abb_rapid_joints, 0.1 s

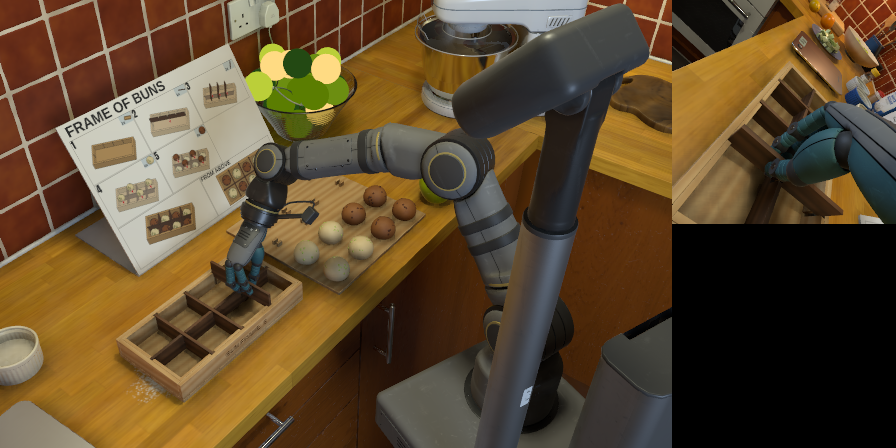R joints -4 32 28 85 25 64 -91, 420 289 61, -3 -1 -100, -32 95 0, 1, tips 12 32 105, 20 45 106, 5 46 105. Torso joints 524. Base. Camera -422 614 927, 67 -39 -63, -51 -86 0
MoveAbsJ [-4.5,32.3,28.3,84.7,24.7,63.6,-90.6], vmax, fine, tool0;
g_MoveTo 0.9;
Set_thumb [12.1,32.1,105.1];
Set_index [20.0,45.0,105.8];
Set_middle [5.1,46.2,105.0];
Set_torso [523.8];
Set_base [0.0,0.0,0.0];

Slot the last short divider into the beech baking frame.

MoveAbsJ [-4.1,32.3,28.4,87.1,25.1,60.7,-91.9], vmax, fine, tool0;
g_MoveTo 0.0;
Set_thumb [13.3,40.8,102.4];
Set_index [18.5,39.3,104.0];
Set_middle [4.7,42.5,102.9];
Set_base [0.1,0.0,0.0];
